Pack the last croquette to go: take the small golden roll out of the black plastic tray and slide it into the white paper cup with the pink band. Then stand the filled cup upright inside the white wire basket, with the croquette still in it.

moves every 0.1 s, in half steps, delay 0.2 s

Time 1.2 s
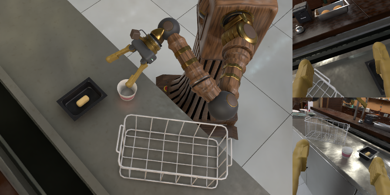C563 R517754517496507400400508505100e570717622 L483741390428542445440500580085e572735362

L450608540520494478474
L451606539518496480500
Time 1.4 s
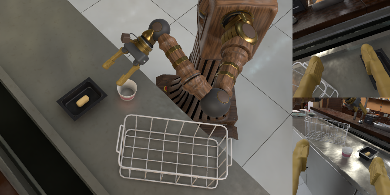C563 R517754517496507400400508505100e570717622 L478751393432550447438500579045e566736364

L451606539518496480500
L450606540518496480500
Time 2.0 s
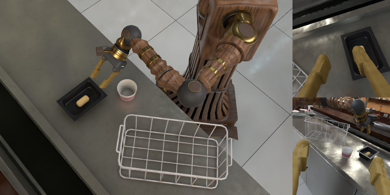C563 R517754517496507400400508505100e570717622 L463781404447571454434500575039e549740375

L462584533514496484500
L471562525512498488500
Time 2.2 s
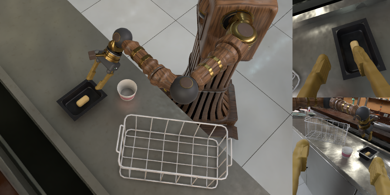C563 R517754517496507400400508505100e570717622 L458791407452577457433500574039e543742380

L482540516509498492500e462534545
R506498501 L492520510e471524537
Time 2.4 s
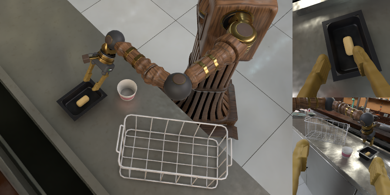C563 R517754517496507400400508505100e570717622 L455798410457580459432501573039e540745383

hold
hold
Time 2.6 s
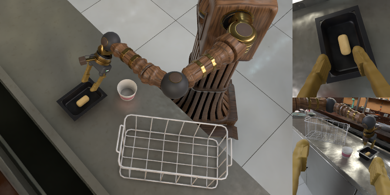C563 R517754517496507400400508505100e570717622 L453800411458582460431500573039e538747385

hold
hold
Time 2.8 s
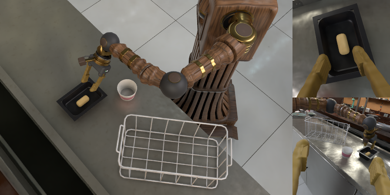C563 R517754517496507400400508505100e570717622 L453800411458582461432500573039e538747385

hold
hold
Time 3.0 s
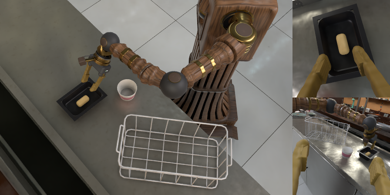C563 R518754517496507400400508505100e570717622 L453800411458582461432500573039e538747385

hold
L506496499
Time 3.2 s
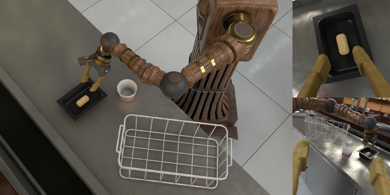C563 R517754517496507400400508505100e570717622 L453800411458582461432500573039e538747385

hold
hold
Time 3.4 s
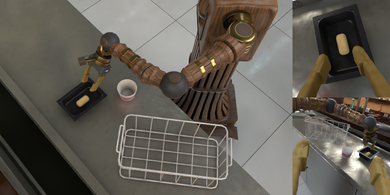C563 R517754517496507400400508505100e570717622 L453800411458582461432500573039e538746385

hold
L500514496
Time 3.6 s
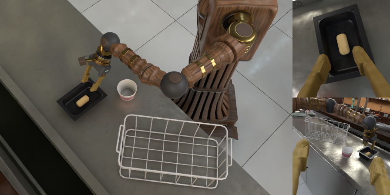C563 R517754517496507400400508505100e570717622 L453800411458582461432500573039e539746385

L494534490
L486554485500498500500
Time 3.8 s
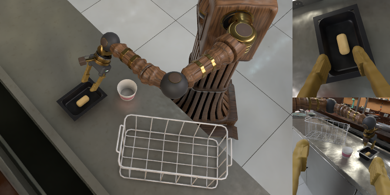C563 R518754517496507400400508505100e570717622 L453801411458582461432500573039e539747385

L482564483
L482566483500498500500
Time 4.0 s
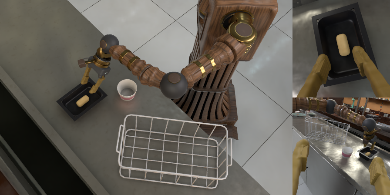C563 R518754517496507400400508505100e570717622 L452805409458582460431500573039e538749385

L485564483
L489554486
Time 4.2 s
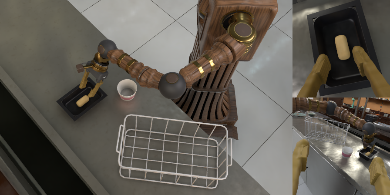C563 R517754517496507400400508505100e570717622 L450812408459582460431500572039e537751387

L493546488
L496534493
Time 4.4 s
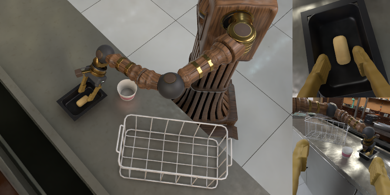C563 R517754517496507400400508505100e570717622 L448817406459582460430500572039e536754388

L500524496
hold
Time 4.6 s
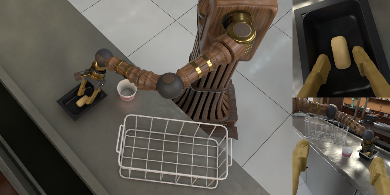C563 R517754517496507400400508505100e570717622 L447821406459582460431500572039e536755389

L504504500
hold
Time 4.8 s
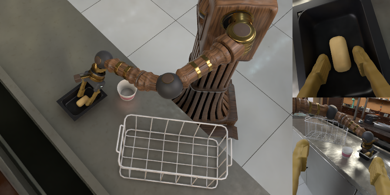C563 R517754517496507400400508505100e570717622 L447823405459582460431500572039e536756389

L504498500500500500483
hold
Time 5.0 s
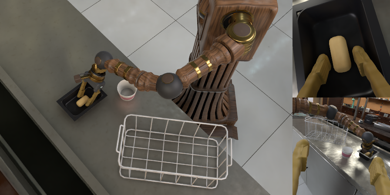C563 R518754517496507400400508505100e570717622 L447823405459582460431500572039e536756389

hold
hold
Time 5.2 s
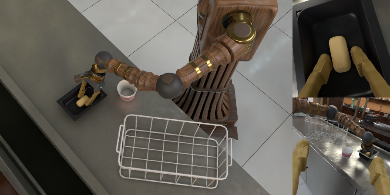C563 R517754517496507400400508505100e570717622 L447823405459582460431500572025e536756389

hold
hold
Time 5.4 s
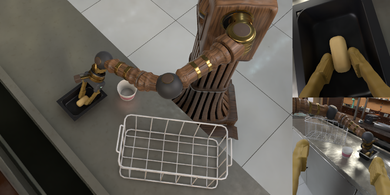C563 R517754517496507400400508505100e570717622 L447823405459582460431500572024e536756389

L504478500
L504456500501502497500
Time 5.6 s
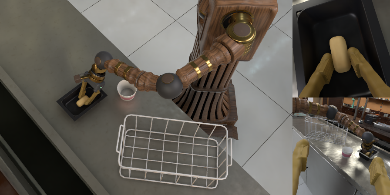C563 R517754517496507400400508505100e570717622 L447823405459582460431500572023e536756389

L506426501505506492500
L508406502509512485500
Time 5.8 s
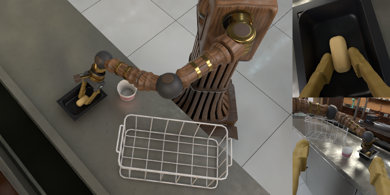C563 R517754517496507400400508505100e570717622 L447820405459582460431500572023e536755389

L519402505512520478500
L537410507514524473500e498474504
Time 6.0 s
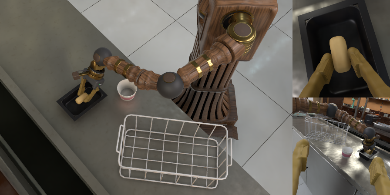C563 R517754517496507400400508505100e570717622 L447812405461585464433501574023e536751387

L561438512514526473500
L583466517514526470500
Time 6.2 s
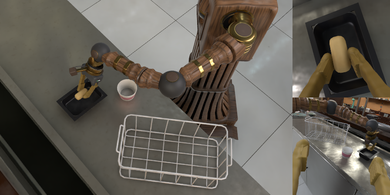C563 R517754517496507400400508504100e570717622 L449803406465589470439503579023e538747385

L598488517514526470500
L604496520514528470500
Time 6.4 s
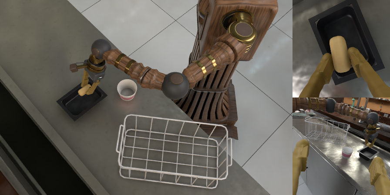C563 R517754517496507400400508504100e569716622 L456799407471593477446504584023e541745382

L607500521516528469500
L607502521516526469500
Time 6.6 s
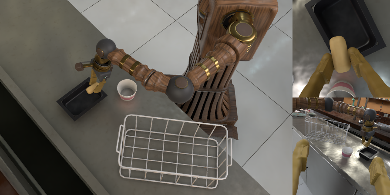C563 R517754517496507400400508504100e569716622 L465799409478596483454505589023e545745378

L606502519516526469500
L603500519514526470500
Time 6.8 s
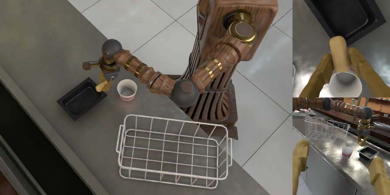C563 R517754517496507400400508504100e569716622 L474799411485598490463504593023e549745375

L592500516512522474500
L577500514510518478500
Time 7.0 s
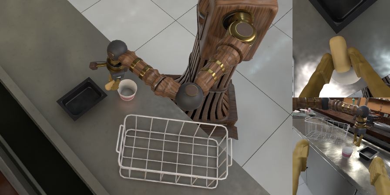C563 R517754517496507400400508504100e569716622 L483799413494600496471502596023e552745372

L556500510507512484500
L536500506505508490500
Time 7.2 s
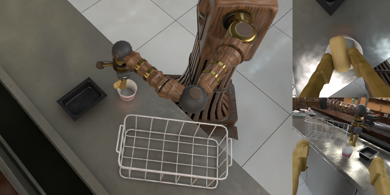C563 R518754517496507400400508504100e569716622 L490799415500600499477501597023e555745370

L520500502
L510500501
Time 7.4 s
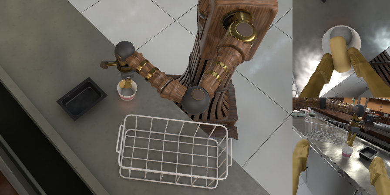C563 R517754517496507400400508504100e569716622 L494799415504600501480500598023e556745369

hold
hold
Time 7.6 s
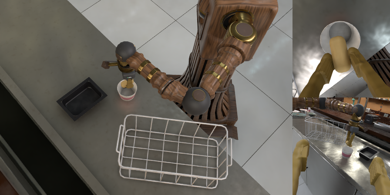C563 R518754517496507400400508505100e570716622 L494799416505600501481500598023e556745369

hold
L498514501499500498500e470518521
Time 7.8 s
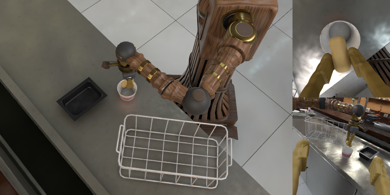C563 R517754517496507400400508505100e570716622 L494799416505600501481500598023e556745369

L496528500
L497544502
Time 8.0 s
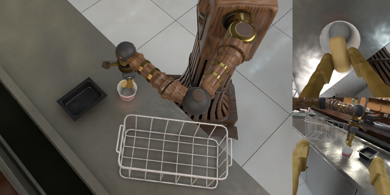C563 R518754517496507400400508505100e570716622 L494800416505600501481500598023e556746369

L498548501
L503552501
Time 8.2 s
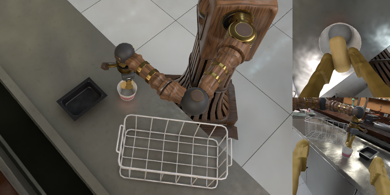C563 R517754517496507400400508505100e570717622 L493804416506600501481500598023e555747370

L503550501
L504546500
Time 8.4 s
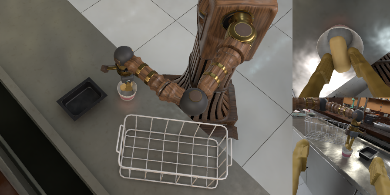C563 R518754517496507400400508505100e570717622 L493809416506600501481500598023e554749370

L503538501
L504528500
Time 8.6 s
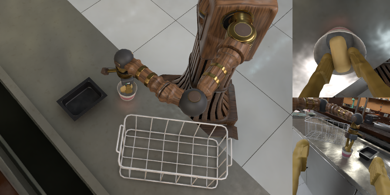C563 R517754517496507400400508505100e570717622 L493813416506600501481500598023e554750370

L504520500
L504512500
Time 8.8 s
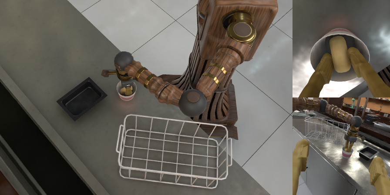C563 R517754517496507400400508505100e570717622 L493816416506600501481500598023e554751370

hold
hold
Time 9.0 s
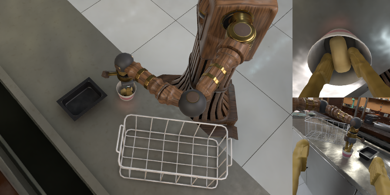C563 R517754517496507400400508505100e570717622 L493818416506600501481500598024e554752370

L503500501500500500506
hold
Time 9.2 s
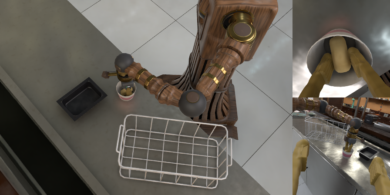C563 R518754517496507400400508505100e570717622 L493818416506600501481500598023e554752370

hold
hold
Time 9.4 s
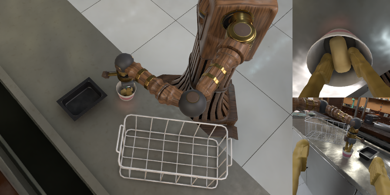C563 R517754517496507400400508505100e570717622 L493818416506600501481500598030e554752371

L504494500
L503478498500500504500
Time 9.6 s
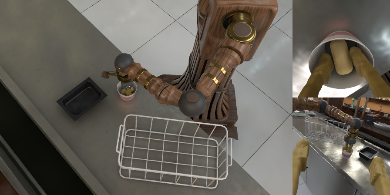C563 R517754517496507400400508505100e570717622 L493818416506600501481500598030e554752371

L502460499498500508500
L502446499497500514500
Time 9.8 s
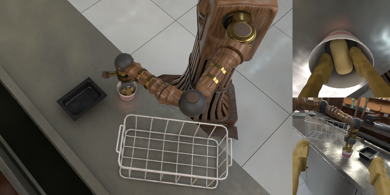C563 R517754517496507400400508505100e570717622 L493817416505600501481500598030e554751370

L503444501495502519500
L504454500495500526500
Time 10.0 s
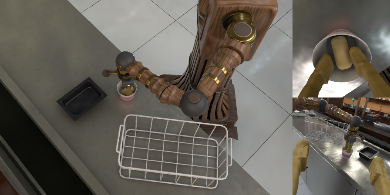C563 R517754517496507400400508505100e570717622 L493812416501600500481500598030e556750369

L504468500495500534540
L507478500494500539540
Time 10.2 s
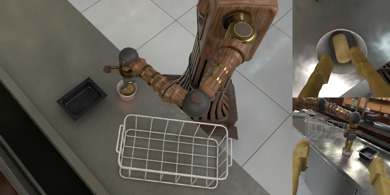C563 R517754517496507400400508504100e570717622 L493808416494600498481501598030e558748368

L507484500494502539540
L507486500492502540540
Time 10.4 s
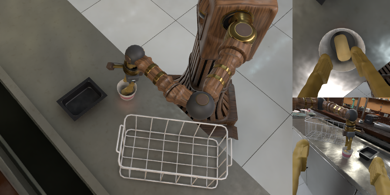C563 R517754517496507400400508504100e570717622 L493806416482598496481500598048e562748365

L507488500494500539531
L508488502494500536500
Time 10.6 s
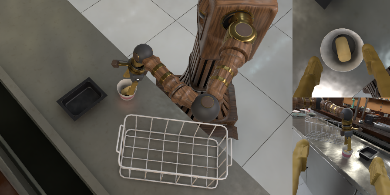C563 R518754517496507400400508504100e570717622 L493805416469595494481500598088e565748364

L506490501496500531500
L506492501496502524500
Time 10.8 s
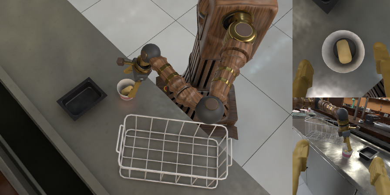C563 R517754517496507400400508504100e570717622 L494804416458590492481500598099e569748362

L504494500498500515500
L504496500499500510500
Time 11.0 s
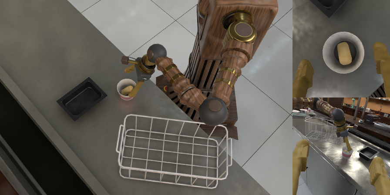C563 R518754517496507400400508504100e570717622 L494803416451586490481500598099e571749361

hold
L503498501499500503500
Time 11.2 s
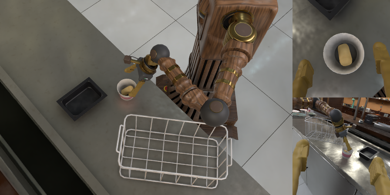C563 R517754517496507400400508505100e570717622 L494803416448585490481500598099e572749361

hold
hold
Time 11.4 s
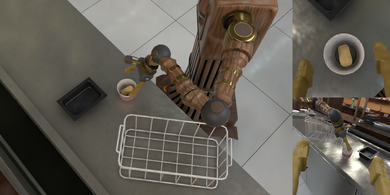C563 R518754517496507400400508505100e570717622 L494803416447584490481500598099e572749361

L504498500
hold
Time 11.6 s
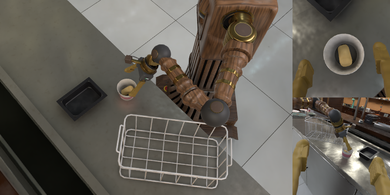C563 R517754517496507400400508505100e570717622 L494803416447584490481500598099e572749361

L503500501
L496514500e472514512
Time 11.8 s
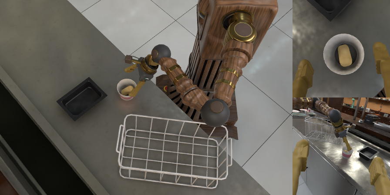C563 R517754517496507400400508505100e570717622 L494803416447584490481500598099e572749361

L490528499
L487538498
